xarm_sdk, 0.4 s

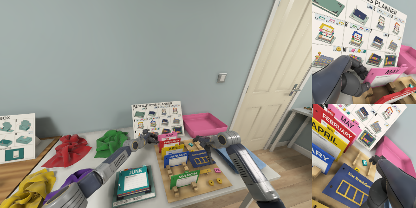R 523 -397 75, 0 0 -100, 100 0 0, 96, tips 15 -36 106, 21 130 107, 4 130 108, -12 131 105, -30 123 86. L 687 -154 65, 0 -83 -56, -100 0 0, 11, tips 15 -34 125, 24 -60 126, 7 -60 126, -10 -40 66, -21 -39 60. Base. Head -12 24. Camera 125 -22 615, 89 -19 -41, -21 -98 0
right.set_servo_cartesian([522.6, -397.4, 75.0, -179.9, -0.2, 89.9])
right.set_gripper_position(850)
right.move_thumb(15.1, -36.3, 106.4)
right.move_index(20.9, 129.7, 106.8)
right.move_middle(3.7, 130.0, 108.3)
right.move_ring(-12.2, 130.8, 104.9)
right.move_little(-29.9, 122.8, 86.1)
left.set_servo_cartesian([687.0, -154.2, 65.2, 179.9, -56.0, -90.0])
left.set_gripper_position(100)
left.move_thumb(14.9, -33.6, 124.5)
left.move_index(24.0, -59.8, 125.7)
left.move_middle(6.8, -60.1, 125.6)
left.move_ring(-9.6, -39.8, 66.1)
left.move_little(-21.3, -39.0, 59.6)
base.move(0.0, 0.0, 0.0)
head.move(-12.0, 24.0)

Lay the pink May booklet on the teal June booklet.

right.set_servo_cartesian([522.6, -397.1, 75.2, -179.9, -0.2, 90.0])
right.move_thumb(14.9, -36.7, 106.3)
right.move_index(20.9, 129.7, 106.7)
right.move_middle(3.7, 130.2, 108.2)
right.move_ring(-12.1, 130.9, 104.8)
right.move_little(-30.5, 125.0, 82.8)
left.set_servo_cartesian([686.9, -154.9, 64.2, 179.9, -56.1, -89.9])
left.set_gripper_position(0)
left.move_thumb(14.9, -41.2, 124.6)
left.move_index(23.7, -51.3, 125.9)
left.move_middle(6.3, -52.0, 125.7)
left.move_ring(-9.7, -39.7, 66.1)
left.move_little(-20.8, -39.0, 58.9)
